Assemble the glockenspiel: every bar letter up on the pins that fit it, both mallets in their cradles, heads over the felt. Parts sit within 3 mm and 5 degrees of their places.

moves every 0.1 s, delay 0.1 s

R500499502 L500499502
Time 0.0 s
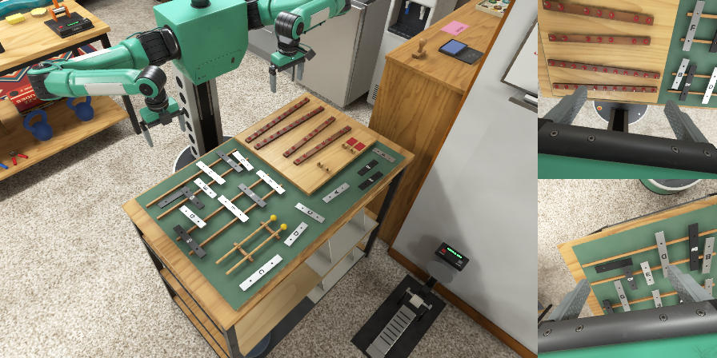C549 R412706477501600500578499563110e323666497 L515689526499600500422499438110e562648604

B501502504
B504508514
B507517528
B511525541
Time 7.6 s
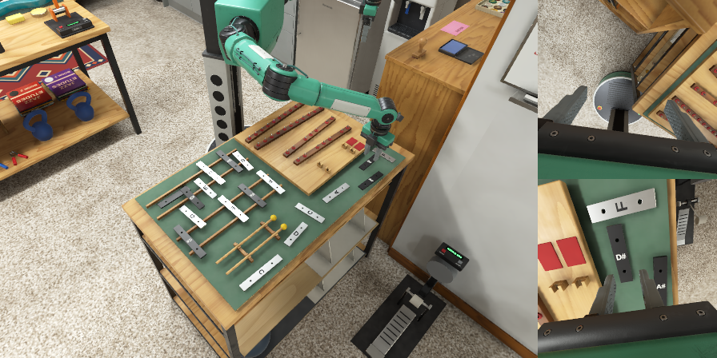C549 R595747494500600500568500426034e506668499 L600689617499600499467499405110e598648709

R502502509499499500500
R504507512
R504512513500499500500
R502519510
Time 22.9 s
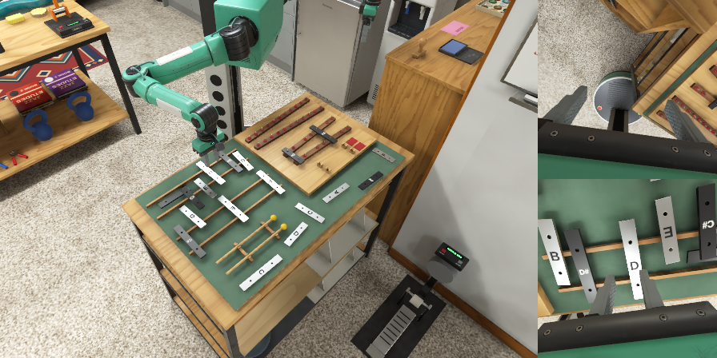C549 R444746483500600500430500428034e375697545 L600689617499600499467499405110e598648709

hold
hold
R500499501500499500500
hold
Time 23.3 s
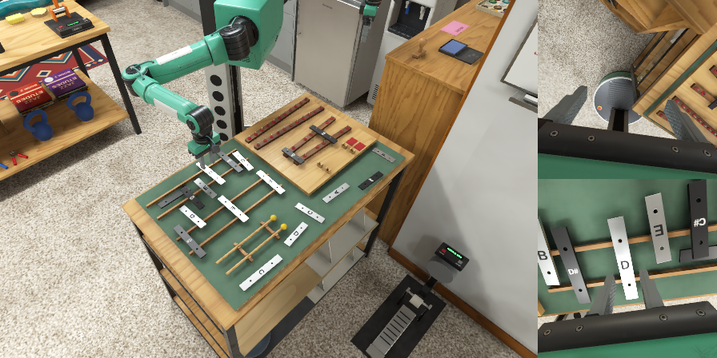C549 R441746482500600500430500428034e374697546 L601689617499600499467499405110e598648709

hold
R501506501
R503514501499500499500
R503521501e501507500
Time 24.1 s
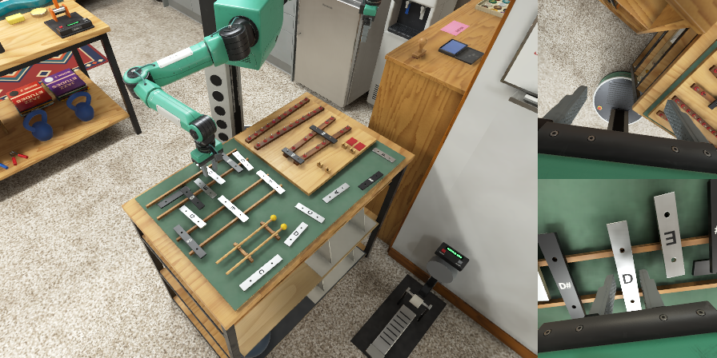C549 R443757482501600500431500428034e375700546 L600689617499600499467499405110e598648709

hold
hold
hold
R500499501500500500481
hold
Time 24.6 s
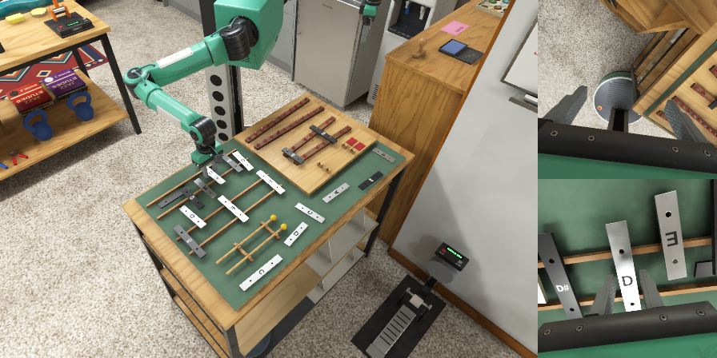C549 R443758482501600500431500428034e375700546 L600689617499600499467499405110e598648709

hold
hold
R499493502
R499484502
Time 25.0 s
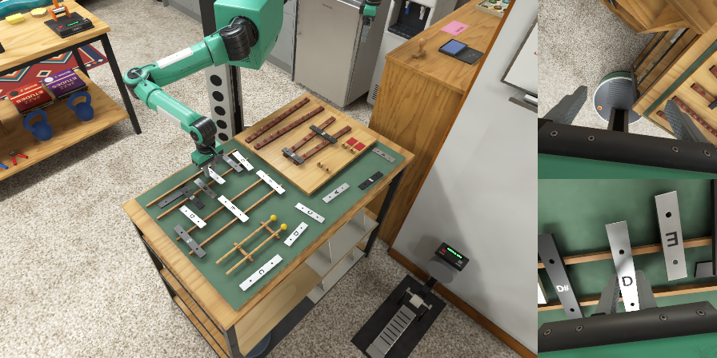C549 R443758482501600500431500428023e375700546 L600689617499600499467499405110e598648709

R506472505e501495496
R518461511e504495490
R533464519e507494483
R546479528e513496475
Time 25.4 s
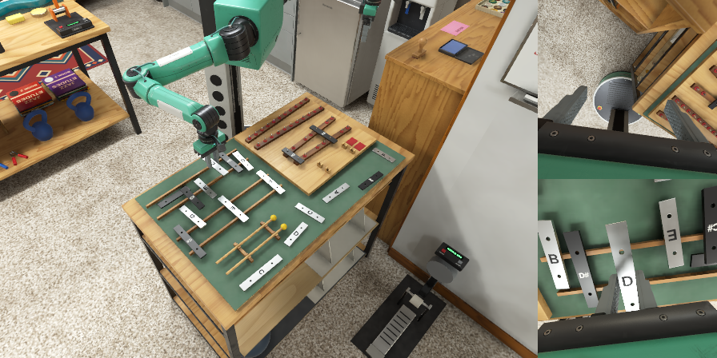C549 R448745485501600499431500428023e375698544 L600689617499600499467499405110e598648709

R554492534e517499470
R555498536e520498467
R554500538500501499500e527496463
R554499540e531496460
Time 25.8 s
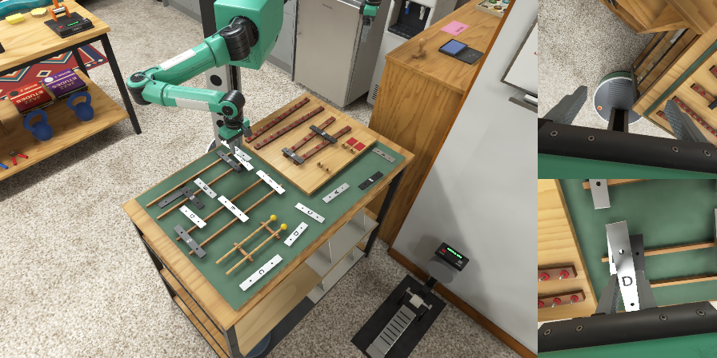C549 R470742499500600499431500428023e382697532 L601689617499600499467499405110e598648709

R554499541501501499500e538493456
R554499542e546489453
R553500544e555485452
R551500545500501500500e561484453
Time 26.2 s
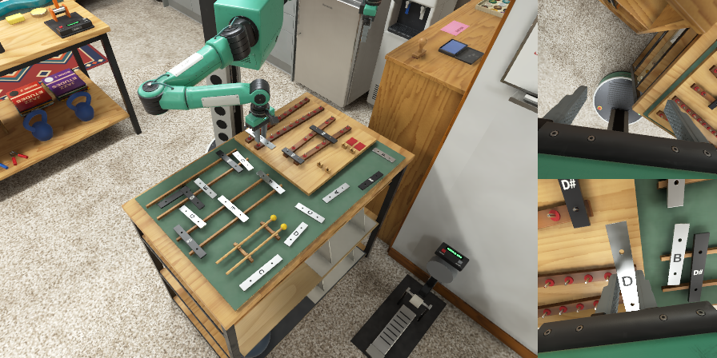C549 R492742516500600499430500429023e397694515 L600689617499600499467499405110e598648709

R549500546
R548499548
R546499550
R545499552501501499500
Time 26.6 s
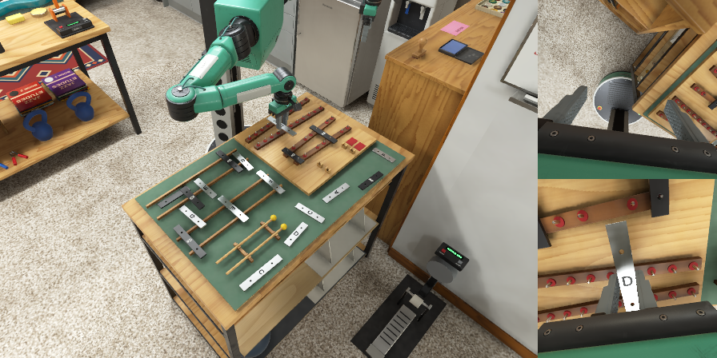C549 R513742534500600499429499429023e426685496 L601689617499600499467499405110e598648709

R542500554e590479484
R540501556e593480493
R537502557501500500500e593483502
R533505557e590488511
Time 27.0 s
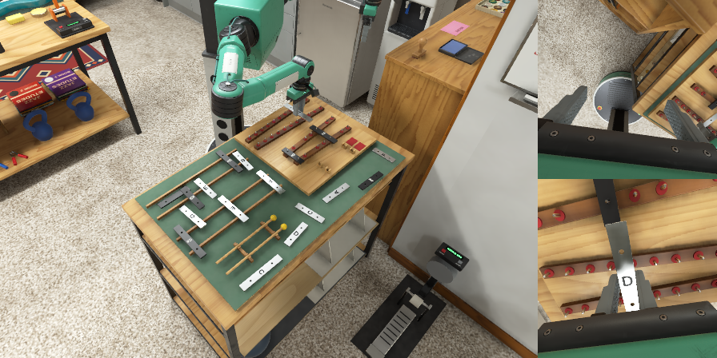C549 R530743556500600499429499430023e464677489 L600689617499600499467499405110e598648709

R526506550e576493517
R517507540501501499500e555498515
R510505525
R504502511
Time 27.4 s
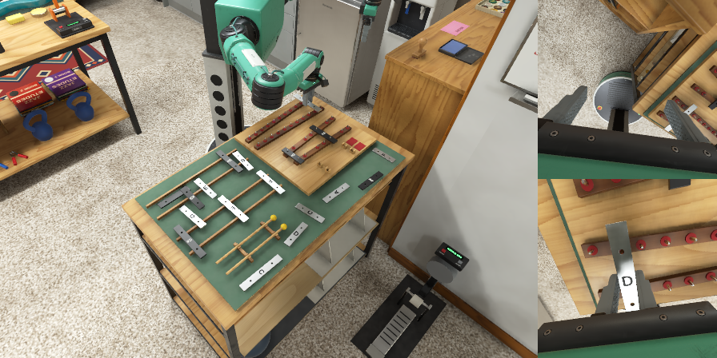C549 R540745575499600500428499431023e496673495 L601689617499600499467499405110e598648709

R500500503
hold
L499499501
R500500500
R501502499
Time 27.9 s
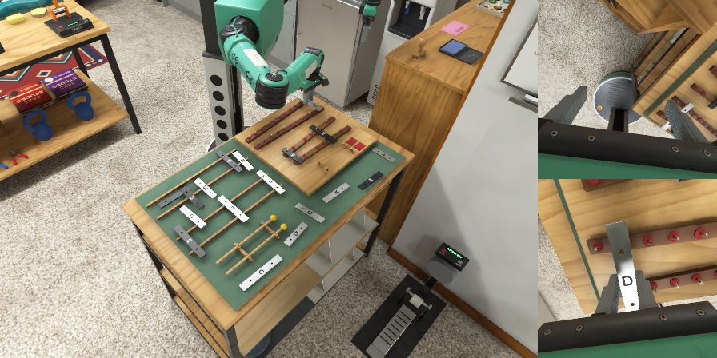C549 R540746576500600500428500431023e499673496 L600689617499600499467499405110e598648709

R500504498
R500506499499500499500
R500507500
R499508501
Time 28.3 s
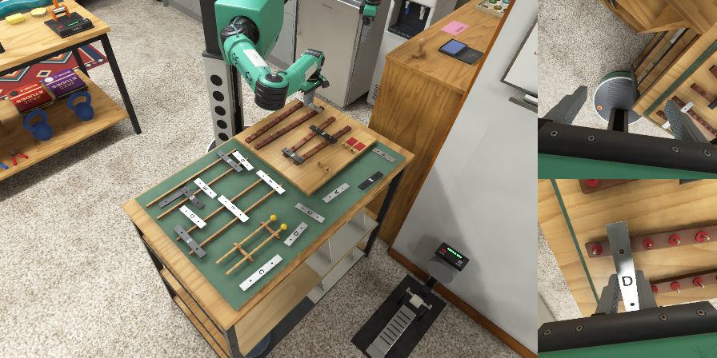C549 R541748575500600500428500431023e499674496 L600689617499600499467499405110e598648709

R499508501
R499507501
hold
R500501501
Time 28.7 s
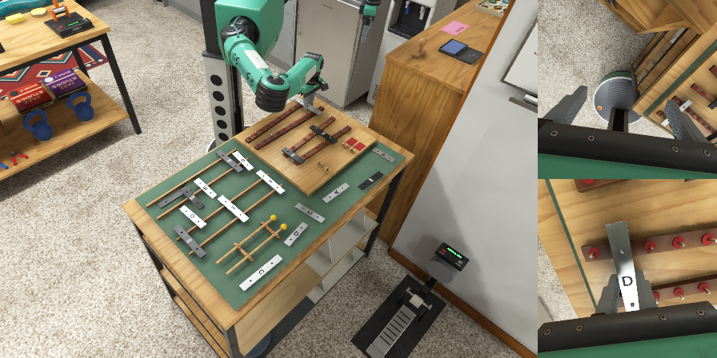C549 R540751575501600499428500431023e500676496 L600689617499600499467499405110e598647709

hold
hold
R500501501500500500511
hold
hold
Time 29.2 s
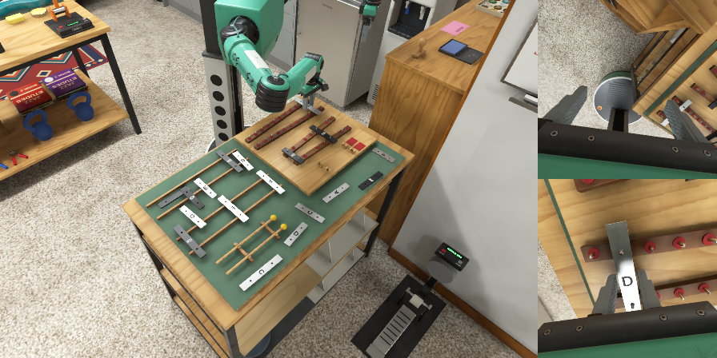C549 R541752575500600499428500431034e500676496 L600689617499600499467499405110e598648709

hold
R499497501
R499488501
R501480497500499500500
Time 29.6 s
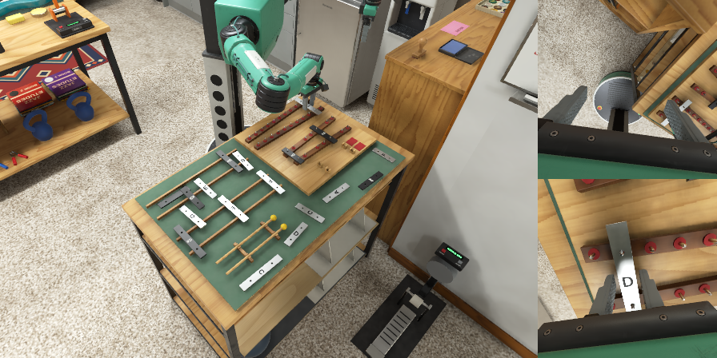C549 R541751575500600499428500431034e500677496 L600689617499600499467499405110e598647709

R510477481500494500500
R520480462500489500500e471490491
R527487449500485500500
R530495443500481500500
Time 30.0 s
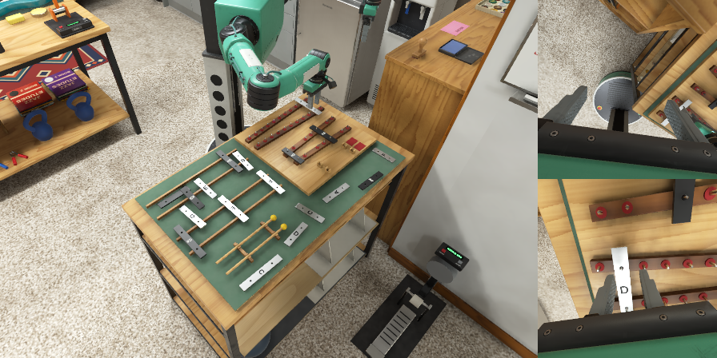C549 R546743564501600500436500423034e492673493 L600689617499600499467499405110e598647709

R531499442500477500500
R530500442500475500500
R530500442499472500500
R531500442499470500500e501501500
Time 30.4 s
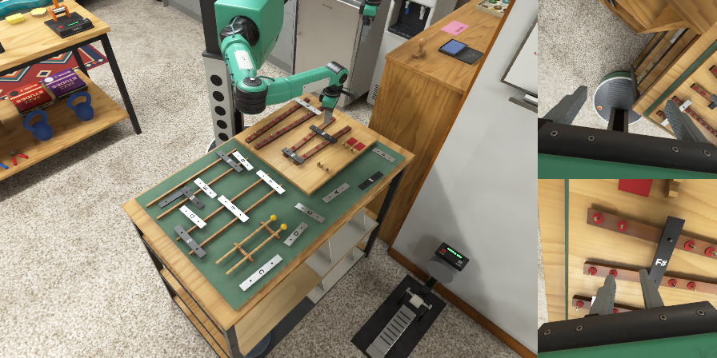C549 R560742540500600501465501406034e483674491 L600689617499600499467499405110e598647709

R531500442499468500500e508498502
R531500442499468499500
R531499442499468499500
R531500442499470500500
